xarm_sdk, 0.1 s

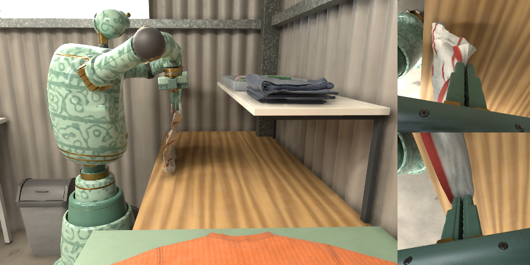R 357 -207 1053, 7 -1 -100, 98 -18 7, 2. L 428 232 1053, 9 -2 -100, 98 -18 9, 2. Base. Camera 225 -1365 1229, 18 96 -23, 98 -19 0
right.set_servo_cartesian([356.6, -206.5, 1053.5, 175.8, -0.3, 79.9])
right.set_gripper_position(17)
left.set_servo_cartesian([427.8, 232.2, 1053.1, 174.9, 0.0, 79.8])
left.set_gripper_position(17)
base.move(0.0, 0.0, 0.0)

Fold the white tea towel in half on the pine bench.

right.set_servo_cartesian([374.4, -209.9, 1042.0, 174.3, -0.3, 79.9])
right.set_gripper_position(42)
left.set_servo_cartesian([445.4, 228.9, 1042.6, 172.5, 0.1, 79.8])
left.set_gripper_position(0)
base.move(0.0, -0.1, 0.0)
